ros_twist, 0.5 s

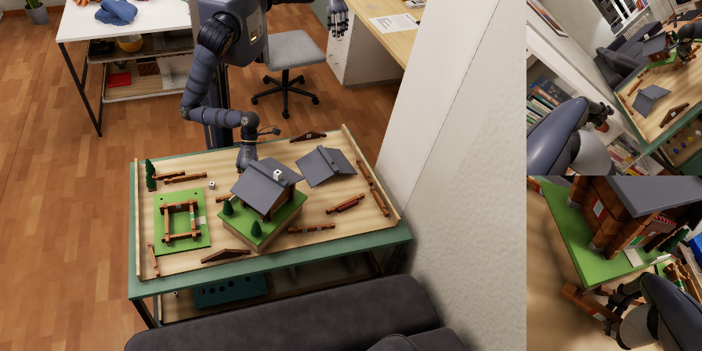R 307 -437 54, 0 -1 -100, 32 -95 1, 7, tips 15 37 124, 24 59 125, 6 59 125, -10 40 62, -21 40 56. L 389 190 379, 13 -22 -97, -48 84 -26, 96, tips 15 12 123, 21 -106 124, 4 -106 125, -13 -107 122, -28 -104 102. Base. Camera 761 -1305 1144, -28 61 -74, 91 42 -1

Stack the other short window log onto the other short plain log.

right_twist: {linear: {x: -0.150, y: -0.094, z: 0.057}, angular: {x: 0.26, y: 0.19, z: 0.17}}
right_gripper: {position: 0.000}
right_thumb: {thumb_x: 0.000, thumb_y: 0.002, thumb_z: -0.001}
right_index: {index_x: -0.001, index_y: -0.002, index_z: -0.001}
right_middle: {middle_x: 0.001, middle_y: -0.002, middle_z: 0.000}
right_ring: {ring_x: 0.000, ring_y: 0.002, ring_z: -0.008}
right_little: {little_x: -0.001, little_y: 0.002, little_z: -0.007}
left_twist: {linear: {x: 0.000, y: 0.000, z: 0.000}, angular: {x: 0.00, y: 0.00, z: 0.00}}
left_gripper: {position: 0.096}
left_thumb: {thumb_x: 0.000, thumb_y: 0.000, thumb_z: 0.000}
left_index: {index_x: 0.000, index_y: 0.000, index_z: 0.000}
left_middle: {middle_x: 0.000, middle_y: 0.000, middle_z: 0.000}
left_ring: {ring_x: 0.000, ring_y: 0.000, ring_z: 0.000}
left_little: {little_x: 0.000, little_y: 0.000, little_z: 0.000}
cmd_vel: {linear: {x: 0.000, y: 0.000}, angular: {z: 0.000}}
